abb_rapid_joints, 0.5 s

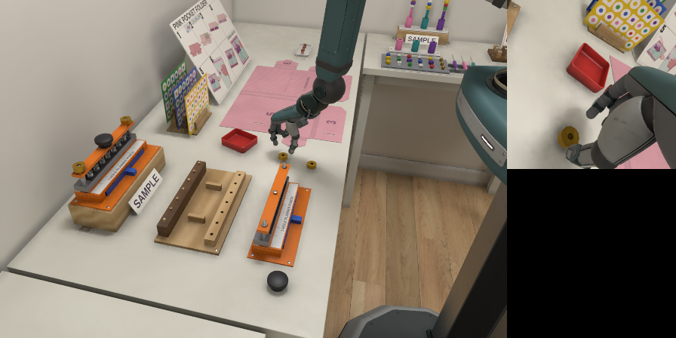R joints 39 63 112 -32 0, 459 -300 845, 0 0 -100, 78 -63 0, 25, tips 15 19 125, 15 74 125, 6 43 74. Torso joints 801. Base. Camera 469 657 1486, 6 -79 -60, -100 -8 0
MoveAbsJ [38.7,63.3,112.1,-32.5,0.1], vmax, fine, tool0;
g_MoveTo 25.0;
Set_thumb [15.4,18.9,124.5];
Set_index [15.3,74.4,125.5];
Set_middle [6.0,43.3,73.7];
Set_torso [801.2];
Set_base [0.0,0.0,0.0];

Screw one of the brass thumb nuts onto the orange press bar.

MoveAbsJ [38.5,67.3,109.8,-34.2,0.3], vmax, fine, tool0;
g_MoveTo 24.9;
Set_thumb [15.2,18.5,124.5];
Set_index [15.3,75.1,126.0];
Set_middle [5.8,43.4,73.9];
